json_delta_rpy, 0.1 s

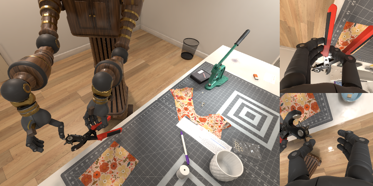R 789 -73 155, 26 22 -94, 51 -86 -6, 61, tips 0 -41 145, 23 39 146, 0 39 146, -23 39 146. L 702 85 127, 25 -21 -95, 54 84 -4, 10, tips 0 15 144, 23 -12 146, 0 -13 147, -23 -14 146. Camera 1069 260 740, -69 3 -73, -1 100 4

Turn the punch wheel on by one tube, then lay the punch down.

{"right": {"position": {"x": -5.7, "y": -3.6, "z": 9.4}}, "left": {"position": {"x": 0.5, "y": 0.0, "z": 0.0}, "rotation": {"roll": 0.0, "pitch": -0.2, "yaw": 0.0}, "grip": 0.00}}
